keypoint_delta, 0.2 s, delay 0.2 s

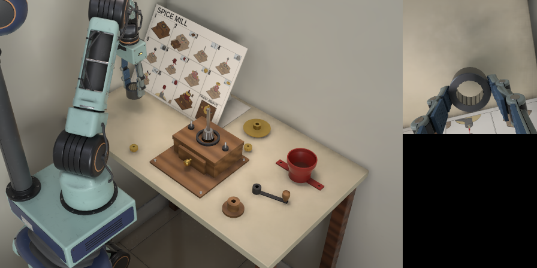R -224 1145 1557, 0 100 0, -73 0 69, 57. Base. Camera 1240, 0 66 75, 100 0 0

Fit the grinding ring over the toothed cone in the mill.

R561448443493501504506501491
